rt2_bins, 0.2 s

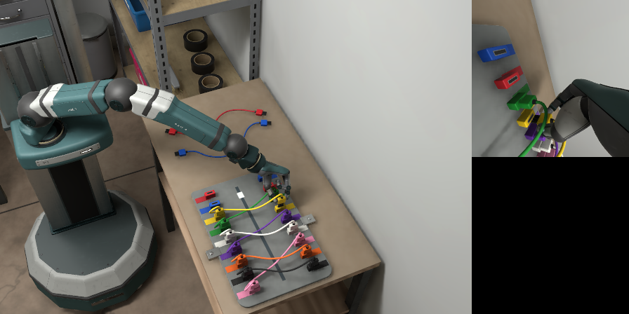R 555 627 72, 57 0 -82, -1 100 -1, 11, tips 16 27 124, 15 63 126, 6 45 62. Base. Camera 1417 119 1434, -60 25 -76, 38 92 0

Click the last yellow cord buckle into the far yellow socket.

0 127 127 128 129 126 130 255 128 128 128 128 128 128 128 128 128 128 128 128
